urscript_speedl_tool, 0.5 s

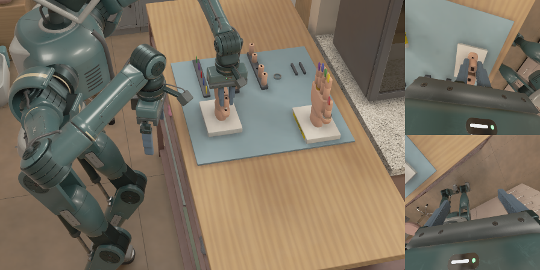R -117 996 1013, 0 100 0, -15 0 -99, 110. L 67 1190 1341, 0 100 0, -98 0 -20, 18. Base. Camera 2215, 0 70 71, 100 0 0

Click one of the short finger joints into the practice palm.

speedl(in_tool([0.000, 0.000, 0.000, 0.00, 0.00, 0.00]), a=5) # right
rq_move(0) # right
speedl(in_tool([0.001, 0.001, 0.018, 0.00, 0.00, 0.00]), a=5) # left
rq_move(254) # left
set_base([0.000, 0.000, 0.000])
